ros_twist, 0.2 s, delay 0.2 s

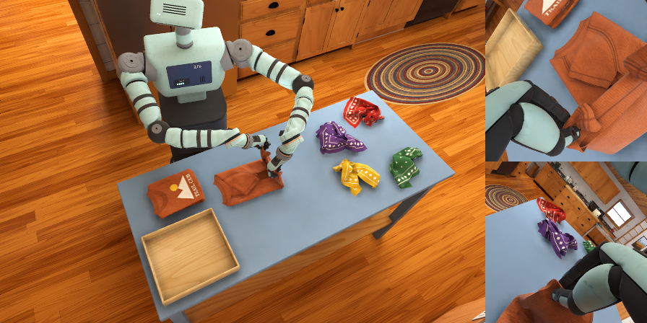R 401 249 966, -5 28 -96, -7 96 29, 1, tips 13 35 103, 14 49 105, 3 48 105. L 538 274 965, -1 32 -95, -26 91 31, 1, tips 13 -36 102, 14 -50 104, 3 -49 104. Base. Camera 1198 -78 2098, -54 16 -82, 25 97 3

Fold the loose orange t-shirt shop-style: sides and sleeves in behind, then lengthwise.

right_twist: {linear: {x: 0.013, y: -0.077, z: -0.012}, angular: {x: 0.14, y: 0.03, z: 0.00}}
right_gripper: {position: 0.000}
right_thumb: {thumb_x: 0.000, thumb_y: 0.000, thumb_z: 0.000}
right_index: {index_x: 0.000, index_y: 0.000, index_z: 0.000}
right_middle: {middle_x: 0.000, middle_y: 0.000, middle_z: 0.000}
left_twist: {linear: {x: 0.010, y: -0.076, z: -0.010}, angular: {x: 0.21, y: 0.01, z: 0.00}}
left_gripper: {position: 0.000}
left_thumb: {thumb_x: 0.000, thumb_y: 0.000, thumb_z: 0.000}
left_index: {index_x: 0.000, index_y: 0.000, index_z: 0.000}
left_middle: {middle_x: 0.000, middle_y: 0.000, middle_z: 0.000}
cmd_vel: {linear: {x: 0.000, y: 0.000}, angular: {z: 0.00}}
